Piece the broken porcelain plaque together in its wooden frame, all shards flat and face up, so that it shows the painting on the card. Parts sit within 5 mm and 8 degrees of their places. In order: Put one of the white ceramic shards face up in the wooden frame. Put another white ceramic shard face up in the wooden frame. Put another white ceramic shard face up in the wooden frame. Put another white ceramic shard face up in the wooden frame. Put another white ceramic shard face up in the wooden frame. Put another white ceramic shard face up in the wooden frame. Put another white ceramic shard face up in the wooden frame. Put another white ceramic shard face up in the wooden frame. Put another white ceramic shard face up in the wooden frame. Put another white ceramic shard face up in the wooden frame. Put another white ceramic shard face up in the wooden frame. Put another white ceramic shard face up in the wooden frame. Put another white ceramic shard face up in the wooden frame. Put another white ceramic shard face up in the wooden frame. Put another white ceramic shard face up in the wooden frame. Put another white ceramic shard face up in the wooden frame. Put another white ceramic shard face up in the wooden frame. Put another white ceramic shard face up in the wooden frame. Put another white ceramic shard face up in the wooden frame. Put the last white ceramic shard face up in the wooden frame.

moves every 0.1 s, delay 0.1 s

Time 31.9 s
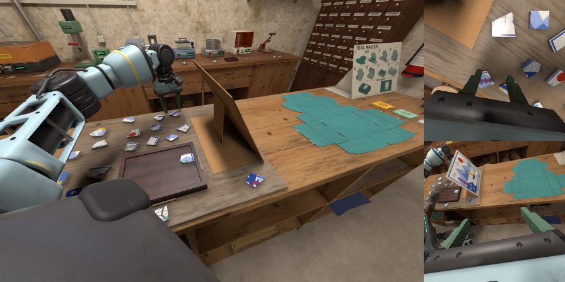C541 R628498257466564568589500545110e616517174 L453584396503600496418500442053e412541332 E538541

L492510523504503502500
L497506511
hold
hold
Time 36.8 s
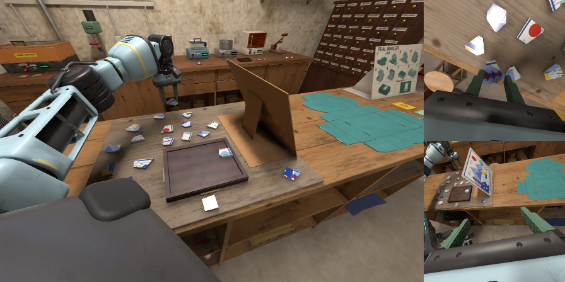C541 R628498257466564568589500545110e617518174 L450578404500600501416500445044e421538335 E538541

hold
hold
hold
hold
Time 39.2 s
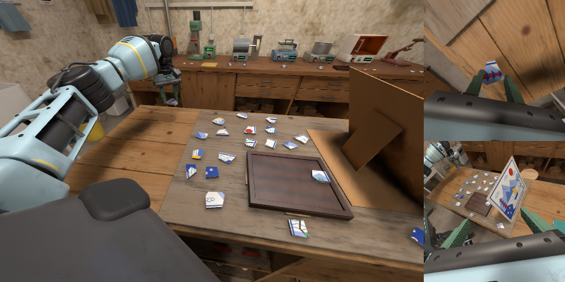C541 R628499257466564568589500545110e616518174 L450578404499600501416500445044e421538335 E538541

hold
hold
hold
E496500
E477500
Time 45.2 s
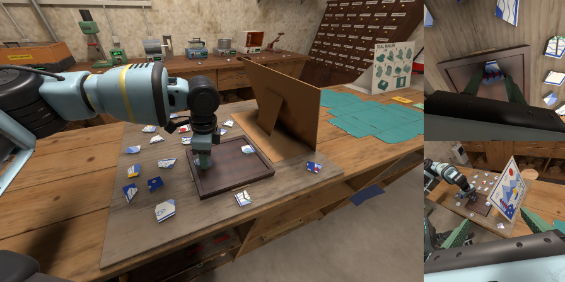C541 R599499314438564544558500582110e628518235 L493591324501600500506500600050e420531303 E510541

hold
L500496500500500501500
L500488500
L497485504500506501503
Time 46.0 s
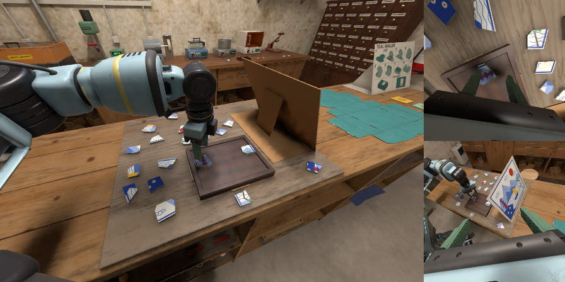C541 R599499314438564544558500582110e628518235 L489585330500600500534500594053e419530303 E510541

L480500532499545501500
L480500532500545500500
L480501531500545501500
L481501531500545501500e503503502
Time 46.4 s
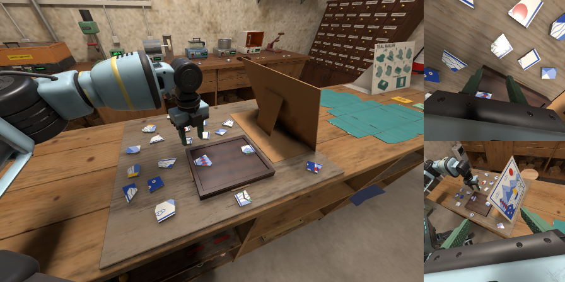C541 R599499314438564544558500582110e628518235 L479585346500600500589500546053e416535303 E510541

L484506526499538501500
L488510520500529500500
L493508511500516500500
hold
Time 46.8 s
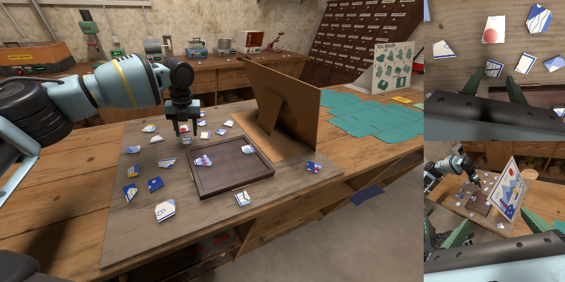C541 R599499314438564544558500582110e628518235 L474588354501600500600499506053e417537304 E510541

L500500500500501501500
hold
hold
L500509500
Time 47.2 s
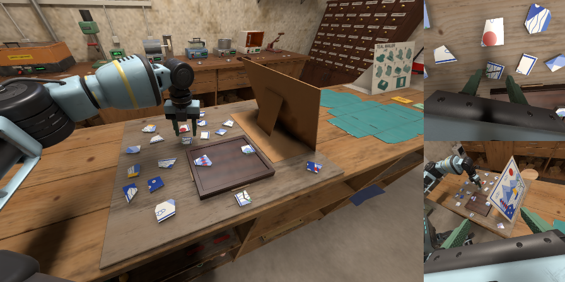C541 R599499314438564544558500582110e628518235 L474588354500600500600500503053e417537304 E510541

L500518499
L499520499
L500514500501500499500
L500508500
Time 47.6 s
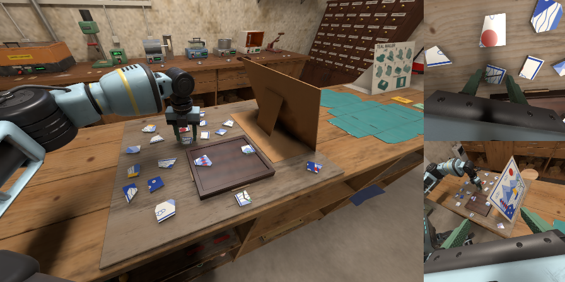C541 R599499314438564544558500582110e628518235 L474595354500600500600500504053e417540304 E510541

hold
L500500500
L500500500500500500460
L500500500500500500460
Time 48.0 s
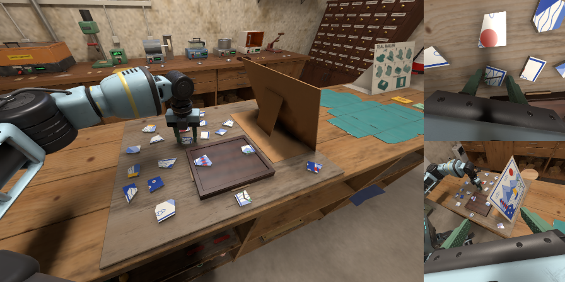C541 R599499314438564544558500582110e628518235 L474596354500600500600500504047e416541304 E510541

L500500500500500500460
L500500500500500500490
L500500500500500500490
L500500500500500500490
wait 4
L500488500
L501477500501501501500e502485499
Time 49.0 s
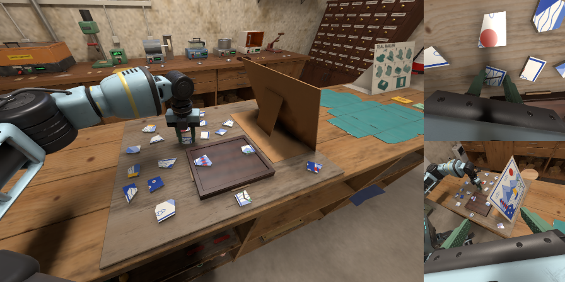C541 R599499314438564544558500582110e628518235 L474596354500600500600500504040e416540304 E510541

L510475495501505501500
L521480488500511500500
L534488481500518500500
L543496476500523500500
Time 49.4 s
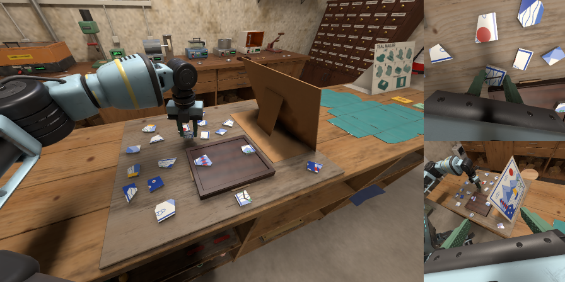C541 R599498314438564544558500582110e628518235 L478586352500600501600500495040e419536304 E510541

L548501473499526501500e529498503
L548500473499526500500e533497503
L548499473499526500500e533499501
L548500473499526500500e536500500
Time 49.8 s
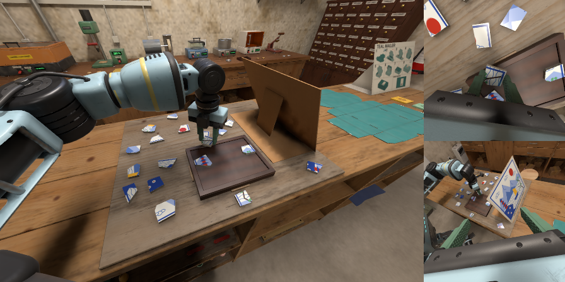C541 R599498314438564544558500582110e628518235 L498586341500600501592500460040e430535305 E510541

L548501473500526500500
L547500473500526500500
L547499473500525500500
L546500473500524500500
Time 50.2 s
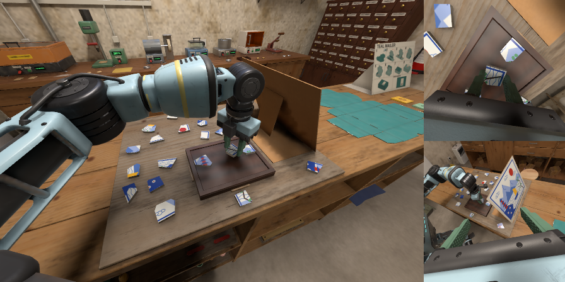C541 R599498314438564544558500582110e628518235 L518585329500600500569500428040e446535304 E510541

L538503478500520500500e535500492
L527505485500515500500e526501493
L513503493500508500500e513500496
L504500498
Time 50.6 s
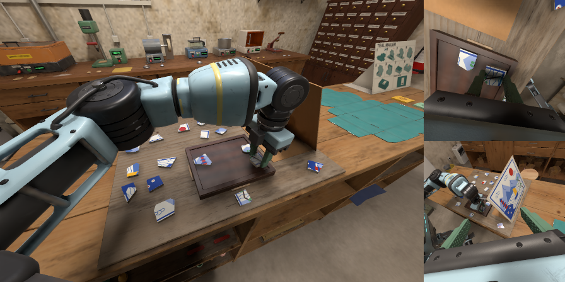C541 R599498314438564544558500582110e628517236 L534586320500600500545500411040e461535301 E510541

hold
hold
hold
hold
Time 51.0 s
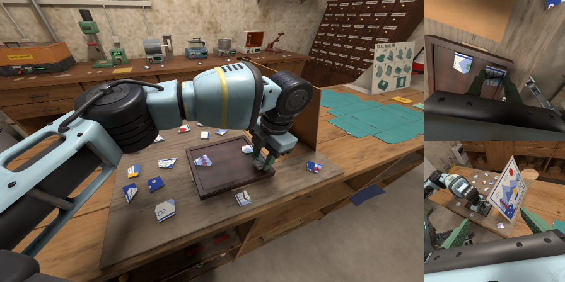C541 R599499314438564544558500582110e628518235 L536587320500600500543500410040e462536301 E510541

L500501500500501500500
L500504500500502500500
L500508500
L500510500
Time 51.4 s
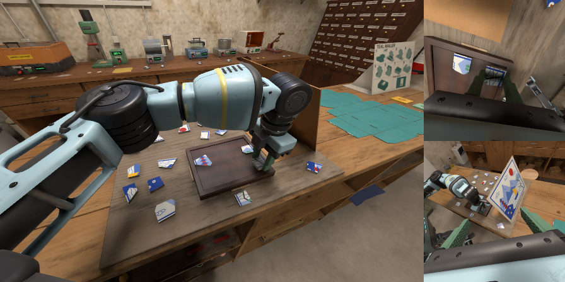C541 R599499314438564544558500582110e628518235 L536588320500600500541500409040e462536301 E510541

L501507500
L501503500
L501501499
hold
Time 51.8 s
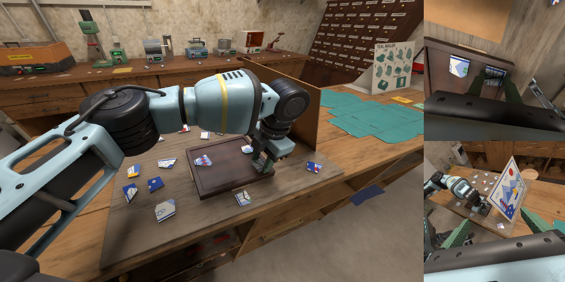C541 R599498314438564544558500582110e628518235 L536591320500600500541500409040e462538301 E510541

hold
hold
R499511502498510497460 L500500500500500500510
R499525505494522494460 L500499500500500500506
R499539506490534491460 L500492500
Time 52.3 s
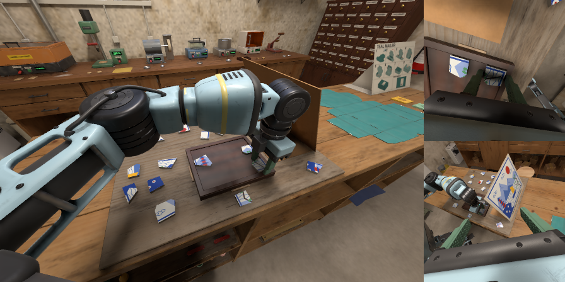C541 R599502315444567549566500575102e629518234 L536591320500600500541500409050e462538301 E510541

R498548507486543490461 L498485499500501500496
R497552506484547492500 L489486498500504500500
R497552504483547495500 L477491496500508500500
R496552502482547498500e490498522 L463496493499514501500
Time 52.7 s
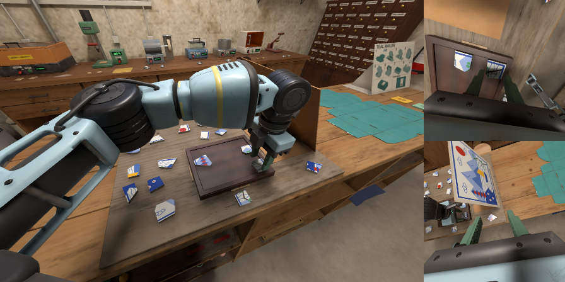C541 R598525318492585552599501514055e631520230 L531585319500600500536500407044e457536302 E510541

R494552501481548501500 L452499491499519501500
R492552501481548505500 L446500490499521500500e443498507
R490551500482549508500e483499528 L445501489500522500500
R489551500485549511500e486504524 L445500489500522501500
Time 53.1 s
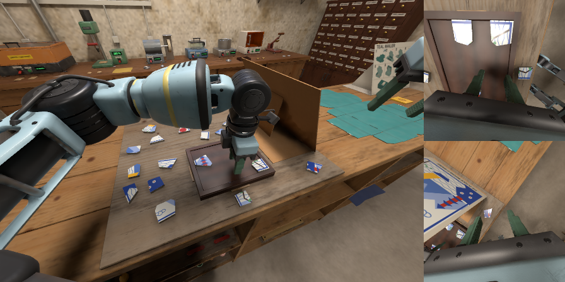C541 R595548318514596523584501445055e625520242 L509585314501600501506501400044e434535305 E510541

R488551501487548513500e490511521 L445500488499522501500
R486551502489548515500 L445499489499522501500
R485550503492548517500 L445501489499522501500
R484550504495549518500 L444501489499521501500
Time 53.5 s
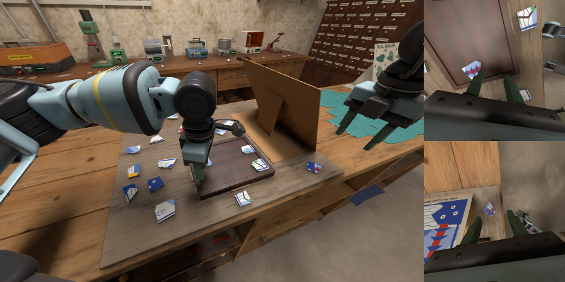C541 R590567319503600502535500406055e623524249 L489585310500600501478501402044e416536303 E510541

R485548505499548518500 L445500489499521501500
R487540506501539516500 L444500489499522501500
R491529505502528512500 L445500489499522501500e448503470
R495515503502516506500 L444500489499522501500
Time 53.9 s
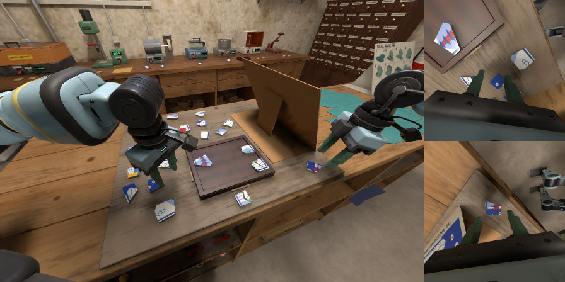C541 R583588321479597507469500405055e627537247 L462585304500600500445500417044e387540291 E510541

R498505501501506502500 L446501489500521501500
L455506491500517501500
L468510493500513501500
R501500500 L483508497499507500500
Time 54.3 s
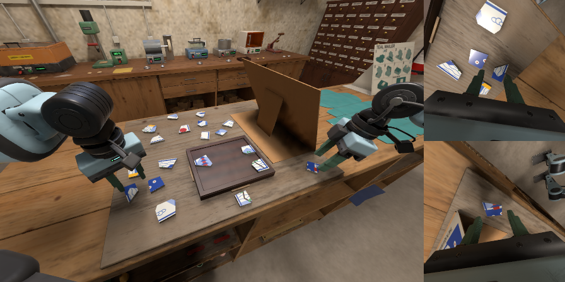C541 R583589321477597509464500407055e628538246 L443588301500600501425500434044e371543277 E510541

L494503499
hold
L500500500500500501500
hold
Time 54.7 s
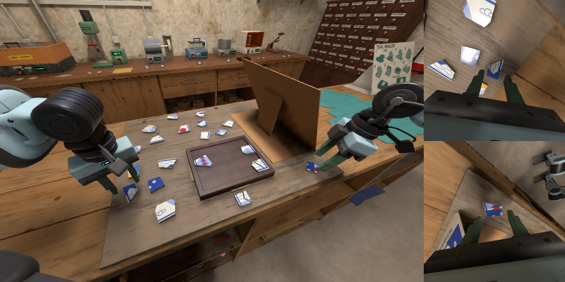C541 R583589321477597509464500407055e628538246 L441589300500600500424500435044e370544276 E510541

R500501500
R501508500500501500500
R501516499500502500500
R501518499
